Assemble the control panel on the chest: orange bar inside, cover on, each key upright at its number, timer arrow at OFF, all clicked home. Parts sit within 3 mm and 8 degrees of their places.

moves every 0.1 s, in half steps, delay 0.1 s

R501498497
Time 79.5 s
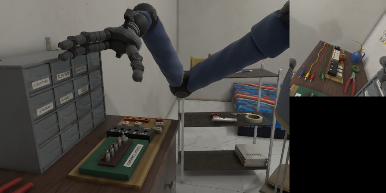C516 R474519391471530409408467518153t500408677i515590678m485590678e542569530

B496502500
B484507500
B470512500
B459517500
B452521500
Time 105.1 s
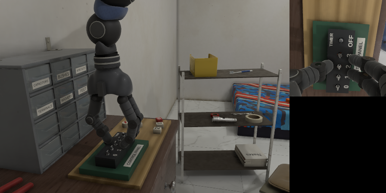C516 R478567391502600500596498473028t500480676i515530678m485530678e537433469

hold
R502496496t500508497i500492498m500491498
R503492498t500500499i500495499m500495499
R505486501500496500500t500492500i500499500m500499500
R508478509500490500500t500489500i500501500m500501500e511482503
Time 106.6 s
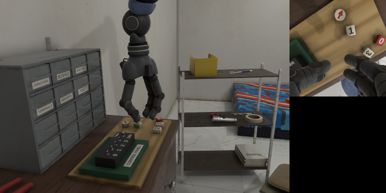C516 R497564425503600500573498568021t500477676i515520678m485521678e555427497

R547500579501430497500t500501500i500499500m500499500e545522571
R544500574498432497500t500502499i500496499m500498499e546528573
R539500565498440497500t500502500i500498500m500499500e542526563
R534504557501450497500t500503499i500497499m500497499
R523506535501466497500t500506498i500495498m500494498
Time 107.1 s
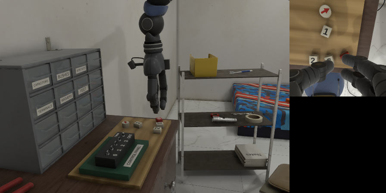C516 R510565446504600501517498599012t500482676i515516678m485517678e570433520

R513508518500482500500t500500501i500501500m500500501
R506506506500492500500t500501500i500498500m500499500
R503502501t500497502i500503502m500503502
hold
hold
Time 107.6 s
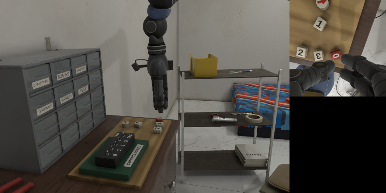C516 R511567449505600501508499600010t500483676i515515678m485515678e572434522

Ri500501500m500501500
hold
R502500496
R501508495
R501518495e488524503
R501528495e484546512
R501528495e484552516
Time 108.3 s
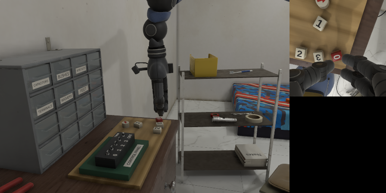C516 R511570448505600501508498600012t500482677i515517678m485517678e571435522

R501520497
R501508497t500505500i500495500m500494500
hold
Rt500505500i500494500
Rt500506500i500500499m500494500
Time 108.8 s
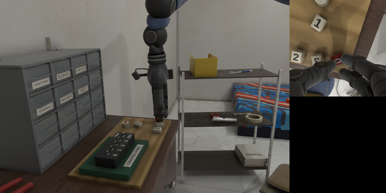C516 R511574448505600501508499600003t500487677i515513679m485511678e568442524

R502500499t500505500
Rt500503499i500496499m500498499
Rt500505497i500492498m500497498
Rt500508495i500489497m500495497
R502494499502502499500
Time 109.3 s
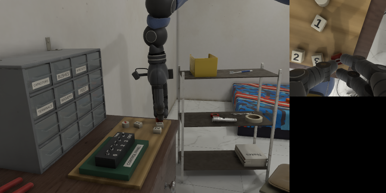C516 R511574448505600501508499600000t500488677i515514679m485506677e569442524

R501484497
R497468488500508500500
R492452475501518502500
R481450456501534502500
R467464433500552500500
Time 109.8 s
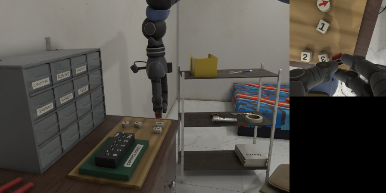C516 R509566445504600501519498598000t500489676i515515679m485504676e569439522

R462478420502564499500e449500446
R458484418503568501500e447502443
R460482417501568502500e449508446
R461484419500568500500e450512448
R462486420500568500500
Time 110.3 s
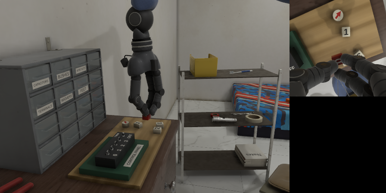C516 R499561424505600500571497570000t500489676i515515679m485504676e556438508

R461486419501566502500
R462486418500566500500e458498434
R461484416500568500500e463484427
R460482417502568499500e463496431
R461484419502568499500e461514439
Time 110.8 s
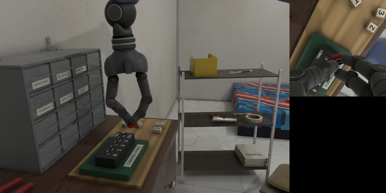C516 R486557400505600497600495508000t500489676i515515679m485504676e542438486

R460486421500568500500e462518441
R460486421500566500500e471494429
R464490424500562500500e474496429
R469496432500554500500e473514444
R479506452500540500500
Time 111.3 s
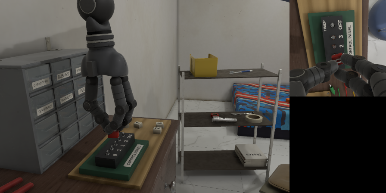C516 R477555381504600496589494455000t500489676i515515679m485504676e536438471

R488514477500520500500
R497512490500508500500
hold
R502498496499500503500
hold
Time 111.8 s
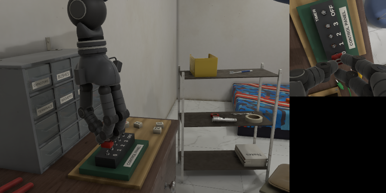C516 R474557376504600495581494442000t500489676i515515679m485504676e532442465

hold
R502500499
R502502499497500499500
R503504501
R502506503496498500500
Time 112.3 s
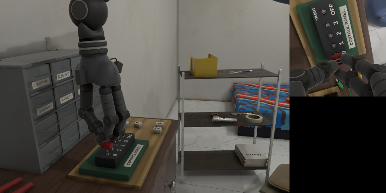C516 R474558376504600494581493442000t500489676i515515679m485504676e532442467

R501508502497498502500
R500508500497500502500
R501506497
R501506497
R503506498
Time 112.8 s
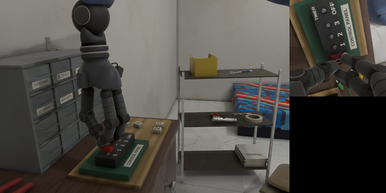C516 R474560377503600491582492443000t500489676i515515679m485504676e533445470

R503504498
R502502499
hold
hold
hold
R501506497
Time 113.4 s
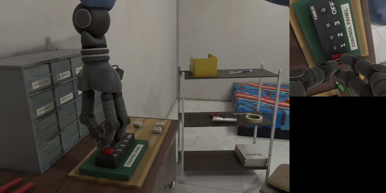C516 R474562377503600491582493443000t500490676i515514679m485504676e532446470

R501514497
R502514496
R502518499
R502520499
hold
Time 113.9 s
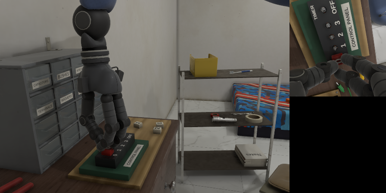C516 R474563377503600491582493443000t500490675i515515679m485504676e532447470

R503512498
R503504498
R503498498
R503494498
hold
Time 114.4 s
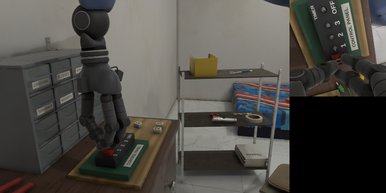C516 R474563377503600491582492443000t500490675i515515679m485504676e532447470

hold
R503494498t500507497i500490496m500499499
R502492499t500504498i500493497m500502500
R505484504t500498500i500498498m500508502
R512478512t500493501i500502499m500512503
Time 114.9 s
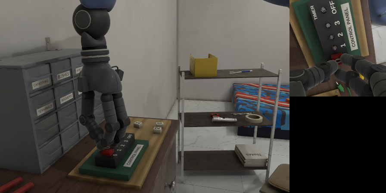C516 R474562377503600491582492443000t500489676i515514679m485505676e532446471

R527484533e518488534
R541498557503500501500
R552506576504498502500i500502500m500503500
R559512588
R561512591501498502500e547502591
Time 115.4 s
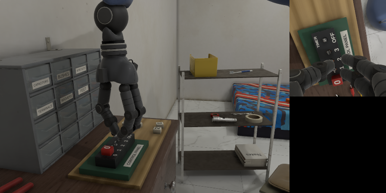C516 R484561392501600493582495444011t500483677i515516678m485516678e538443483

R561514591
R563512590503500501500
R561514587504500502500
R556510578e553504569
R546508566503498501500
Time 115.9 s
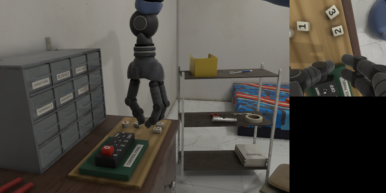C516 R500565417499600494583498444012t500482677i515516678m485516678e553445508

R533506548
R520504525
R511500510
R504498502502500499500
hold
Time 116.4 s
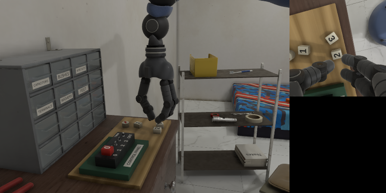C516 R506567426498600494583498445012t500482677i515516678m485516678e561445518

hold
R501504497
R501514497
R502524499500502500500
R500528500
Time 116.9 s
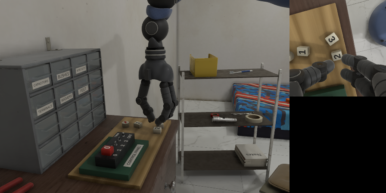C516 R506569426499600495583498444012t500482677i515516678m485516678e560446517

R500522500
R502514499t500504500i500496500m500496500
Rt500505500m500495500
Rt500505500i500496500m500495500
Rt500505500i500495500m500495500
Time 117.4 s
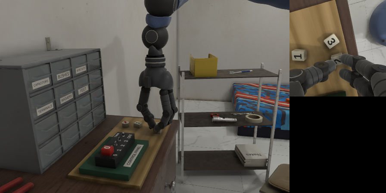C516 R506574427499600495583498444005t500486677i515513678m485513678e559450518

Rt500505500i500495500m500495500
Rt500501500i500499500m500499500
Rt500504498i500496498m500498499
Rt500508496i500494497m500497498
Rt500510495i500492496m500495497
R501488497
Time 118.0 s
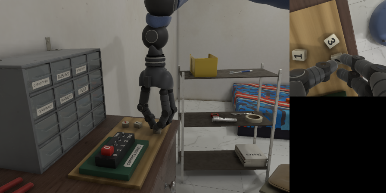C516 R506573427499600495583498444000t500488677i515513679m485508677e559450518

R500476496e504484495
R492458484
R481444467502502499500
R462452444501502497500
R445466423500500496500
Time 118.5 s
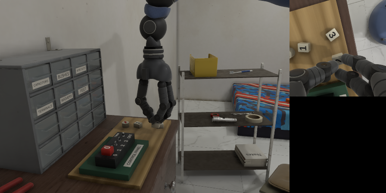C516 R504566424499600495582498443000t500490676i515515679m485505675e558445514

R438476416e443488415
R440478415501500497500e446488413
R442476414501502497500e449494414
R441476416e452498415
R447482427500500500500e458500422
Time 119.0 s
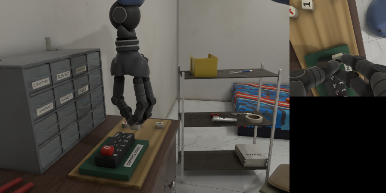C516 R486558400503600495582495443000t500490676i515515679m485505675e542440487

R457488440500500500500e467506436
R473498458e477508458
R486504476500500500500
R497502490
hold
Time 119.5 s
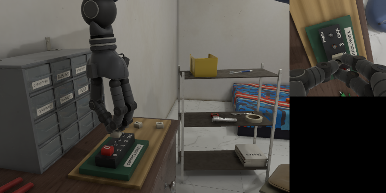C516 R478557388504600496582494443000t500490676i515515679m485505675e536441476

hold
R501498497
hold
R501500497498500501500
R502502499
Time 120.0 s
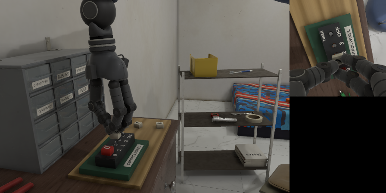C516 R477557388504600496582494443000t500490676i515515679m485505675e536441476

R501504502497500499500
R501506502497500499500
R500506500497500499500
R502506499
R502508499498500501500
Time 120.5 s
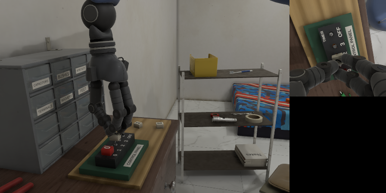C516 R477559388504600493582492443000t500490676i515515679m485505675e536443478

R502508499
R502506499
R502504496
R502502496
hold
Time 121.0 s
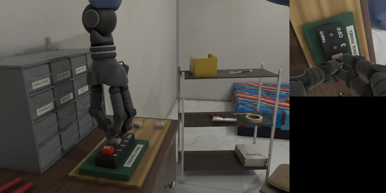C516 R477562389504600492582492443000t500490676i515515679m485505675e536445479

hold
R501506497
R501512497
R502514499
R501516497
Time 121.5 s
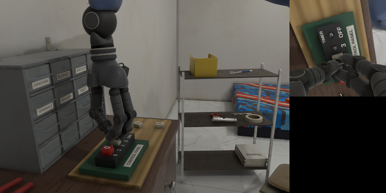C516 R477563389504600492582492443000t500490676i515515679m485505675e536446479

R502518496
R502518496
R502512496
R502504496
R502498496
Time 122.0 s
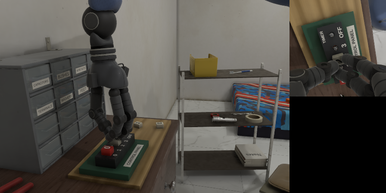C516 R477563389504600492582492443000t500491675i515516679m485505675e535446479

R502494496
hold
R502494496
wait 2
Rt500506497i500490496m500500501
R502492499t500500499i500495498m500505501
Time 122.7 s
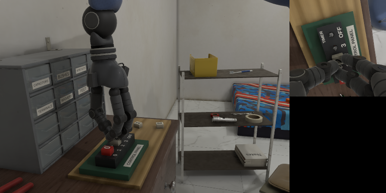C516 R477562389504600492582492443000t500490676i515515679m485505675e536446479

R505484501500498500500t500494500i500500499m500510502
R512478512t500492501i500501499m500511502
R525486534501494502500e521486532
R538496556501488502500
R553506573501484502500
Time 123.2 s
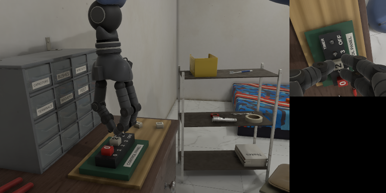C516 R481560394503600493584493446011t500483676i515516678m485516678e538443483

R560512585501482502500
R562512589502482503500e553500585
R561512587502482503500e557498580
R561512587501482502500e559502579
R560512585501482502500
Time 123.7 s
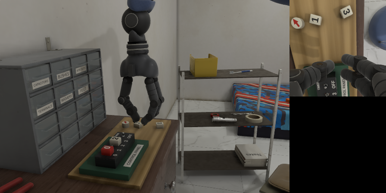C516 R497563417501600494592496461012t500482677i515516678m485517678e552442505

R556510578503484501500
R545510564503486501500
R530506543503490501500
R520504525
R511500510502498499500
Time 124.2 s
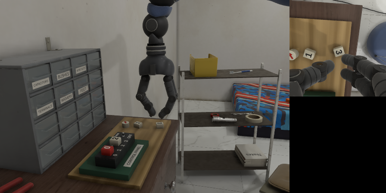C516 R508566435500600494596498473012t500482677i515516678m485517678e566444522

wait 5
R502496499
hold
R501496497
hold
hold
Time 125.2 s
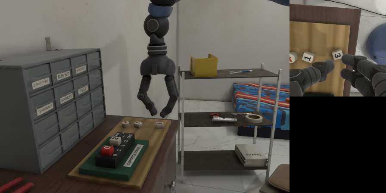C516 R509566436501600495596498473012t500482677i515516678m485517678e567444523

R502504499e501502502
R502514499e498506501
R502524496
R502530496500498500500
R502524496
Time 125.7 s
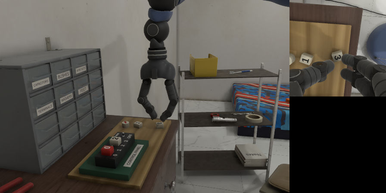C516 R509570436501600495596498473012t500482677i515516678m485517678e566445523

R503514498t500504500i500496500m500496500
Rt500505500i500495500m500495500
Rt500505500
R501498497t500505500i500495500m500495500
Rt500505500i500495500m500495500
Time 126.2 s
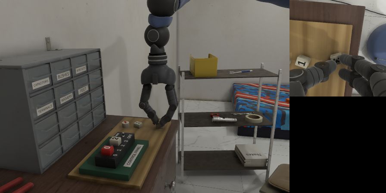C516 R509573436501600495597498474003t500487677i515512678m485512678e565447523

Rt500500499i500500499m500495500
Rt500503498i500497498m500499499
Rt500506497i500494497m500498498
Rt500510496i500491497m500496497
Rt500510496
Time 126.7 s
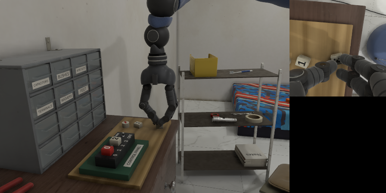C516 R509574436501600495597498474000t500488676i515513678m485507677e565447523

R501496497
R501486497
R500474496501494502500
R496460489501478502500
R489454478501462502500e497468479
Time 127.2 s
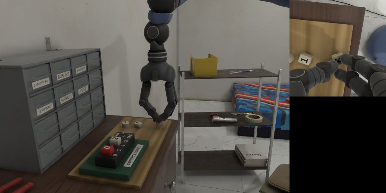C516 R508569435500600495598499481000t500490676i515514679m485505675e566444522

R483462468502446503500e488464468
R478472464502436503500
R478482464504432502500
R477488465502432503500
R477490462502430503500e475480459
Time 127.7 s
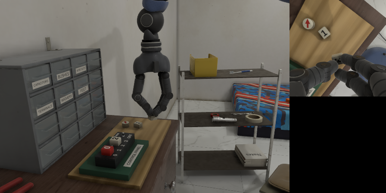C516 R503562427500600497594501533000t500490676i515514679m485505675e562437514

R478490464505432504500e476476456
R478488464505430504500e479478457
R478490464504430502500e480482458
R478488464503432501500e481480456
R477488465503432501500
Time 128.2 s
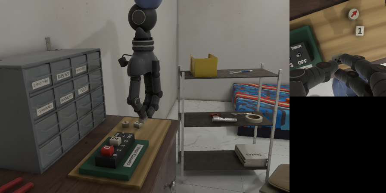C516 R497560418499600500555501583000t500490676i515514679m485505675e556431501

R477490462504430502500
R477490462504430502500
R478490464503430501500e485480451
R478488464504430500500
R477488462505430501500
